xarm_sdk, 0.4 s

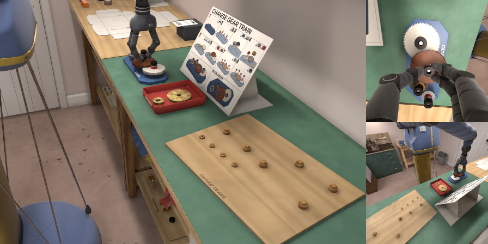R 566 208 942, -1 1 -100, -99 -16 1, 16, tips 0 -18 176, 15 20 178, -15 20 178. Base. Camera 317 -1288 1571, 23 81 -54, 96 -27 1
arm.set_servo_cartesian([566.1, 208.0, 942.2, 179.5, 0.8, -80.7])
arm.set_gripper_position(90)
arm.move_thumb(0.0, -18.4, 176.0)
arm.move_index(15.2, 20.0, 177.7)
arm.move_middle(-15.2, 20.4, 178.4)
base.move(0.0, 0.0, 0.0)

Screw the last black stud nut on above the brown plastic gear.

arm.set_servo_cartesian([566.4, 205.1, 941.2, 179.5, 0.1, -125.4])
arm.set_gripper_position(9)
arm.move_thumb(0.0, -9.6, 172.9)
arm.move_index(15.2, 10.8, 174.6)
arm.move_middle(-15.2, 8.4, 173.5)
base.move(0.0, -0.1, 0.0)
